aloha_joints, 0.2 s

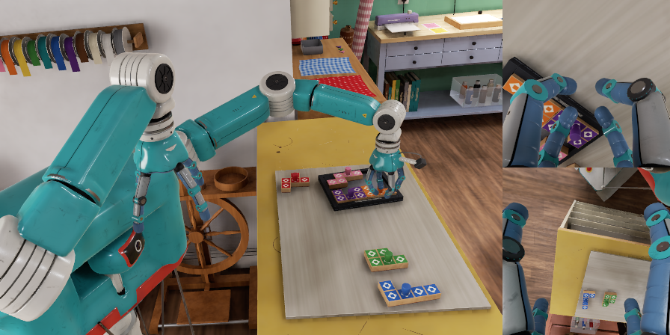R joints 122 22 -48 83 -61 115 -169, 288 31 375, 0 0 -100, 0 100 0, 126, tips 0 -73 123, 72 0 123, 0 72 123, -72 0 123. L joints 91 88 -101 68 -68 79 -56, 467 606 104, 1 -1 -100, 64 -77 2, 30, tips 0 21 123, 21 0 123, 0 -22 123, -21 0 123. Torso joints 395. Base. Camera 752 -352 770, -52 69 -51, 82 56 -9
[1.593, 1.539, -1.766, 1.182, -1.179, 1.382, -0.984, 0.23, 0.000, 0.021, 0.123, 0.021, 0.000, 0.123, 0.000, -0.022, 0.123, -0.021, 0.000, 0.123, 2.123, 0.380, -0.839, 1.440, -1.066, 2.011, -2.952, 1.00, 0.000, -0.073, 0.123, 0.072, 0.000, 0.123, 0.000, 0.072, 0.123, -0.072, 0.000, 0.123, 0.395, 0.000, 0.000, 0.000]

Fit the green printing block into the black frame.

[1.618, 1.484, -1.742, 1.269, -1.200, 1.369, -0.844, 0.24, 0.000, 0.021, 0.123, 0.021, 0.000, 0.123, 0.000, -0.022, 0.123, -0.021, 0.000, 0.123, 2.122, 0.381, -0.839, 1.441, -1.066, 2.011, -2.952, 1.00, 0.000, -0.073, 0.123, 0.072, 0.000, 0.123, 0.000, 0.072, 0.123, -0.072, 0.000, 0.123, 0.395, 0.000, 0.000, 0.000]
